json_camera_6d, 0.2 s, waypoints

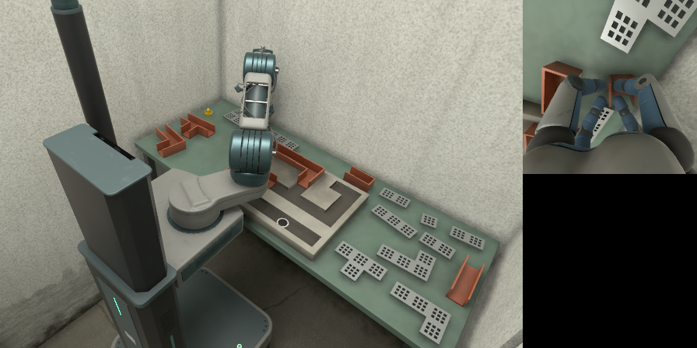R -12 -217 1483, -6 75 66, 89 -26 38, 25, tips 0 -22 158, 23 0 157, 0 22 158, -22 0 158. Base. Camera 857, 6 -75 -66
{"arm": {"position": [-0.012, -0.217, 1.483], "rotation": [-0.459, -0.608, 0.648, 0.886, -0.262, 0.382], "gripper": 0.025, "thumb": [0.000, -0.022, 0.158], "index": [0.023, 0.000, 0.157], "middle": [0.000, 0.022, 0.158], "ring": [-0.022, 0.000, 0.158]}, "base": [0.000, 0.000, 0.000]}

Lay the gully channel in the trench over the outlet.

{"arm": {"position": [-0.012, -0.216, 1.484], "rotation": [-0.459, -0.609, 0.647, 0.886, -0.263, 0.381], "gripper": 0.015, "thumb": [0.000, -0.016, 0.158], "index": [0.018, 0.000, 0.157], "middle": [0.000, 0.017, 0.158], "ring": [-0.016, 0.000, 0.158]}, "base": [0.000, 0.000, 0.000]}
